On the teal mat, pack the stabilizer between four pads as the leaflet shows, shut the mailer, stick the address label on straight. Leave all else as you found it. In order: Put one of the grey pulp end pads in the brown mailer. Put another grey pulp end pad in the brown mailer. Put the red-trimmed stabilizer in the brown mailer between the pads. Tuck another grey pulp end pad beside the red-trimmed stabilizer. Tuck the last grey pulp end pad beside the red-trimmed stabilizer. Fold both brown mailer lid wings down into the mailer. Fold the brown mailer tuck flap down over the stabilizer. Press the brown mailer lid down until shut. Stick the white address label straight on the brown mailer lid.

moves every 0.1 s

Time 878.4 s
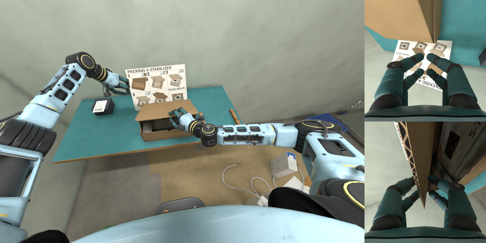C553 R488618347435531569506593464010t519487631i519513631m481515631r481484631e596579295 L423605381531586540406535499004t518510631i519490631m481490631r481511631e403567283 E491553

Rt500505500i500494500m500495500r500504500
Rt500505500i500494500m500495500r500504500
Rt500505500m500495500r500504500
Rt499500500i500499499m500495500r500504500
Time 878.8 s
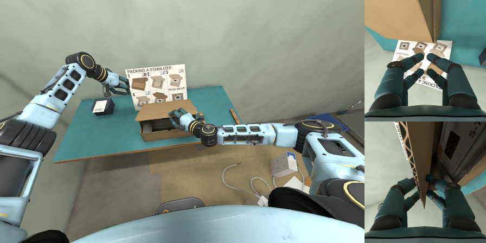C553 R488618347435531569506593464000t519492632i519508632m481509631r481488631e596579295 L423605381531586540406535499004t518510631i519490631m481490631r481511631e403567283 E491553

Rt499502499i500497499r500501500
Rt500510495i500484492m500488494r500512494
Rt500518490i500472483m500477485r500524486
Rt500523486i500465475m500471478r500532479
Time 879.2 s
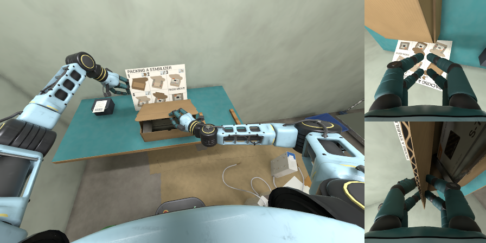C553 R488618347435531569506593464000t519493630i519506631m481504629r481491630e596579295 L423605381531586540406535499004t518510631i519490631m481490631r481511631e403567283 E491553

Rm500473481
R500498500502500500500i500466476r500530481 L503500499
R500493504504500500500 L508500500
R499490507506500501500 L513500500
R499488509506500501500 L515500501
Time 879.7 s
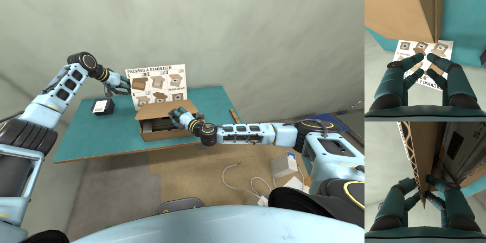C553 R488616348435529570506594466000t519494630i519506631m481504629r481491630e596579295 L425605382531586540406535499004t518510631i519490631m481490631r481511631e404567283 E491553

R499488509507500501500 L516500501
R499488510507500501500 L516500502
R499488510507500501500 L516500502
R499488511508500501500 L516500502
